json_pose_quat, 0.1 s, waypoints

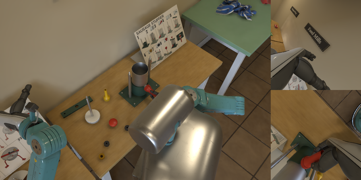R 267 -445 854, 93 -37 0, -1 -2 -100, 17, tips 8 30 124, 24 63 125, 6 62 125. L 541 132 1467, 64 -76 -11, -75 -65 14, 96, tips 15 12 123, 21 -106 124, 4 -106 125. Base. Camera 44 336 2048, 23 -52 -82, -92 -40 0
{"right": {"position": [0.267, -0.445, 0.854], "rotation": [0.388, -0.404, 0.582, -0.589], "gripper": 0.017, "thumb": [0.008, 0.030, 0.124], "index": [0.024, 0.063, 0.125], "middle": [0.006, 0.062, 0.125]}, "left": {"position": [0.541, 0.132, 1.467], "rotation": [0.324, 0.695, -0.266, 0.584], "gripper": 0.096, "thumb": [0.015, 0.012, 0.123], "index": [0.021, -0.106, 0.124], "middle": [0.004, -0.106, 0.125]}, "base": [0.000, 0.000, 0.000]}

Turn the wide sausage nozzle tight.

{"right": {"position": [0.267, -0.445, 0.851], "rotation": [0.385, -0.409, 0.579, -0.591], "gripper": 0.003, "thumb": [0.022, 0.047, 0.119], "index": [0.022, 0.055, 0.123], "middle": [0.006, 0.056, 0.122]}, "left": {"position": [0.541, 0.131, 1.467], "rotation": [0.323, 0.695, -0.265, 0.585]}}
